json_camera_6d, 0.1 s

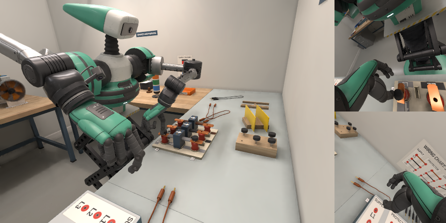R -95 105 370, 7 93 36, 94 6 -33, 40, tips 15 19 124, 24 74 125, 6 74 126, -10 41 66, -22 39 60. L -52 87 759, 12 93 35, 99 -11 -3, 37, tips 4 -19 123, 24 -71 126, 7 -71 125, -10 -40 66, -22 -39 59. Base. Camera 1216, -6 -93 -36
{"right": {"position": [-0.095, 0.105, 0.370], "rotation": [0.329, -0.365, 0.871, 0.942, 0.060, -0.331], "gripper": 0.040, "thumb": [0.015, 0.019, 0.124], "index": [0.024, 0.074, 0.125], "middle": [0.006, 0.074, 0.126], "ring": [-0.010, 0.041, 0.066], "little": [-0.022, 0.039, 0.060]}, "left": {"position": [-0.052, 0.087, 0.759], "rotation": [-0.013, -0.352, 0.936, 0.993, -0.113, -0.029], "gripper": 0.037, "thumb": [0.004, -0.019, 0.123], "index": [0.024, -0.071, 0.126], "middle": [0.007, -0.071, 0.125], "ring": [-0.010, -0.040, 0.066], "little": [-0.022, -0.039, 0.059]}, "base": [0.000, 0.000, 0.000]}

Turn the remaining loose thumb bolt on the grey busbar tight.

{"right": {"position": [-0.095, 0.104, 0.370], "rotation": [0.329, -0.364, 0.871, 0.942, 0.059, -0.331], "gripper": 0.040, "thumb": [0.015, 0.020, 0.124], "index": [0.024, 0.074, 0.125], "middle": [0.006, 0.074, 0.126], "ring": [-0.010, 0.041, 0.066], "little": [-0.021, 0.039, 0.060]}, "left": {"position": [-0.045, 0.081, 0.774], "rotation": [-0.018, -0.355, 0.935, 0.993, -0.114, -0.024], "gripper": 0.031, "thumb": [0.016, -0.026, 0.124], "index": [0.024, -0.071, 0.126], "middle": [0.007, -0.071, 0.125], "ring": [-0.010, -0.040, 0.066], "little": [-0.021, -0.039, 0.059]}, "base": [0.000, 0.000, 0.000]}
